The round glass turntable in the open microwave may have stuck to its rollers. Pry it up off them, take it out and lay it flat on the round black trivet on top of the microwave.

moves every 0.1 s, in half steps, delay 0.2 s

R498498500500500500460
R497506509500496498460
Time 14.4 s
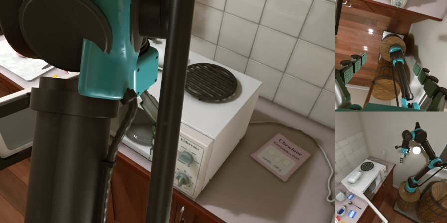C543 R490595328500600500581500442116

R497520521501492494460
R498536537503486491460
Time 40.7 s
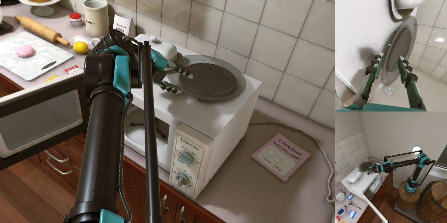C543 R519640422567561543551420533038

R493498495500500500500
R486500490502500498500
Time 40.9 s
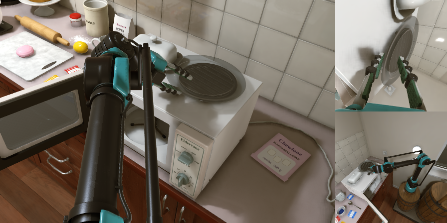C543 R519640422567561543551420533038

R482498487503500495500
R479498485505500493500
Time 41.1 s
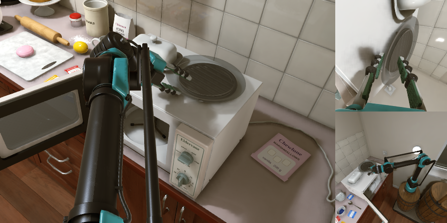C543 R518640422568560543551420532038

R475498484505500491500
R470498479505500493500
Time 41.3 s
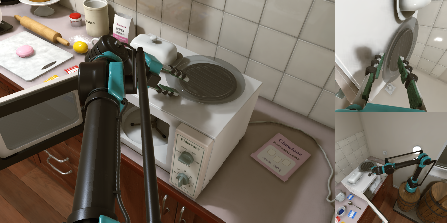C543 R516640420569558544549418531038

R463494474
R455488471500500498517
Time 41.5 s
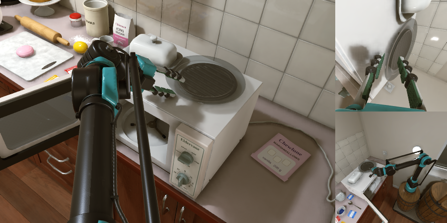C543 R513640419571555545546416530038

R452476470
R454462469
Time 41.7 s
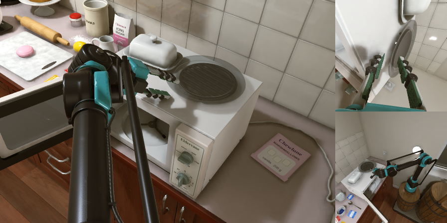C543 R509639416571554545545416529038

R461448472
R466440477
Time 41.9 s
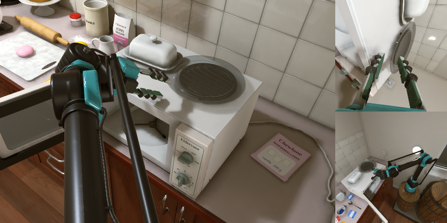C543 R502635411572553545545415529038

R477446484
R484458491
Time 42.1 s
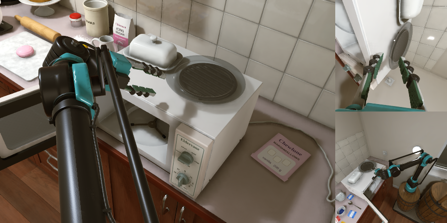C543 R499630410571554545545416529050

R493474493
hold
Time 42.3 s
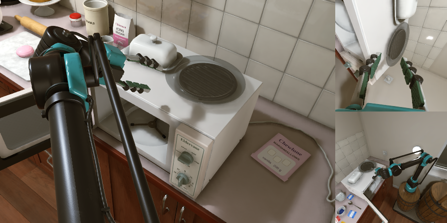C543 R497625408571554545545416529055

R500498500502500500500
hold
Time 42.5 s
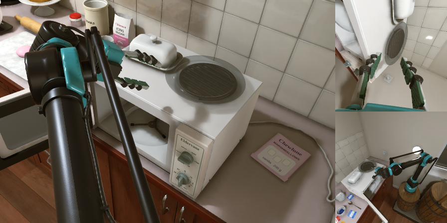C543 R496623408571554545545416529055

R500498498
hold
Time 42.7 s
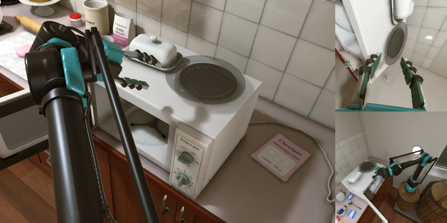C543 R496623408571553545545415529055

hold
hold
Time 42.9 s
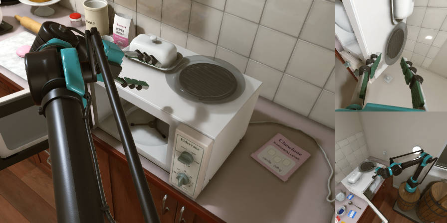C543 R496623408572553545545415529055

hold
hold
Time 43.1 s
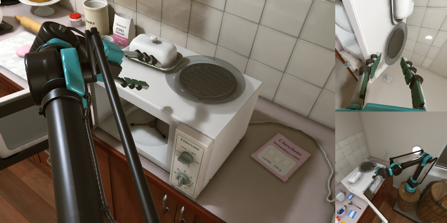C543 R496623408572553545545415529055

hold
hold
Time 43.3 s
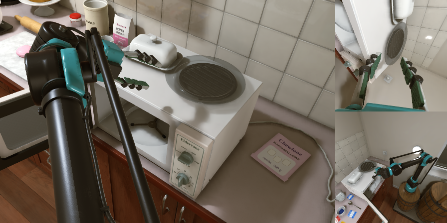C543 R496623408572553545545415529055

hold
hold
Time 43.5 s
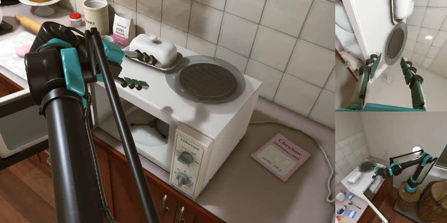C543 R496623408572553545545415529055

done
